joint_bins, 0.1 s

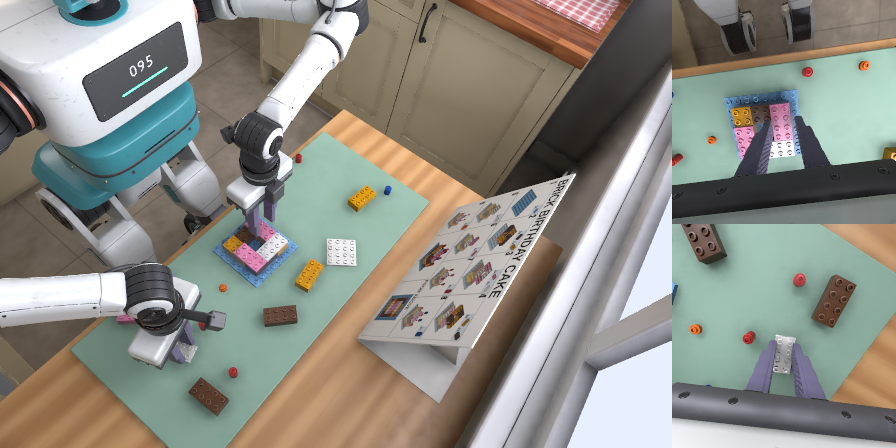R joints 110 53 -122 109 -83 72 35, 435 -266 27, 0 0 -100, 28 -96 0, 24. L joints 104 16 -105 105 -79 76 -96, 387 17 59, 0 0 -100, 4 100 0, 36. Torso joints 273. Base. Camera 723 -365 866, -22 50 -84, 82 56 12

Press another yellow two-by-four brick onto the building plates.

131 128 130 129 130 132 123 0 130 135 127 131 129 129 137 71 128 128 128 128
